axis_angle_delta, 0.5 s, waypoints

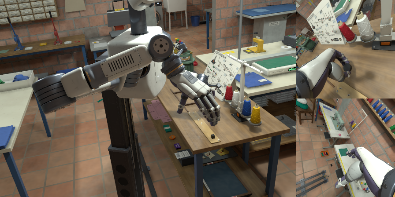R 358 -420 561, 0 -1 -100, 96 -29 0, 96, tips 15 -12 123, 21 106 124, 4 106 125, -13 107 122, -28 104 102. L 294 541 100, 1 0 -100, -25 -97 0, 21, tips 14 -28 124, 24 -63 125, 6 -63 124, -10 -43 56, -22 -42 51. Base. Camera 471 -1135 976, -31 84 -44, 95 30 -10

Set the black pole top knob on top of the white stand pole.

right position: 0.0 0.0 0.0; thumb: 0.0 0.0 0.0
left position: 2.0 0.0 12.1; rotation: 0.03 -0.07 -1.00 2.0; gripper: 0.6; thumb: 0.2 -1.6 -0.4; index: -0.1 0.9 -0.3; middle: 0.0 0.7 -0.3; ring: 0.0 0.0 0.0; little: 0.1 0.1 0.0
base: 0.0 0.0 0.0
